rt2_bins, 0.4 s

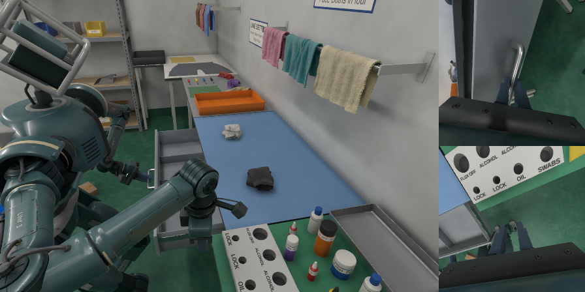R 417 -374 959, 1 8 -100, -18 -98 -8, 22. L 245 226 709, 83 0 -55, -55 0 -83, 12. Base. Camera 369 -776 1472, 18 83 -52, 98 -22 0

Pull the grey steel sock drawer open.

0 128 128 128 128 128 128 203 129 128 128 128 126 128 255 128 128 128
